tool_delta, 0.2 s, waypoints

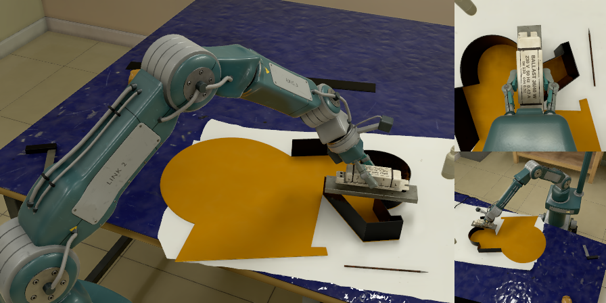R 291 756 938, 61 78 -14, -21 -1 -98, 37. Base. Camera 1650, -1 59 81, 100 2 0

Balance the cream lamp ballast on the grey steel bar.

R494500507500500500463 B500500500
